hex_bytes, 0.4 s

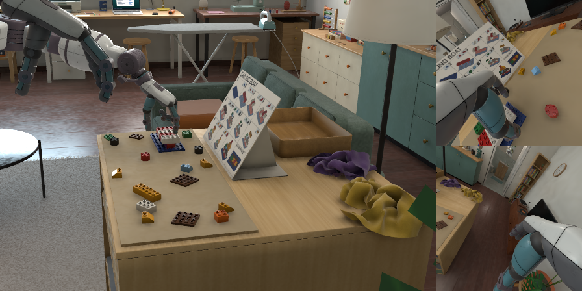R -259 250 953, -1 100 0, 100 1 -1, 119, tips 21 -14 152, 30 130 154, 6 130 155. L -184 637 1903, 0 100 2, -97 -1 23, 51, tips 22 -9 153, 21 -106 154, 9 -54 92. Base. Camera 736, 1 35 94, 100 -2 0

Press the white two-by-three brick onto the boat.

800800800800800800000800800800800800800800800800D136647FB7F87F7DF7945800800800800800800800800800800800800
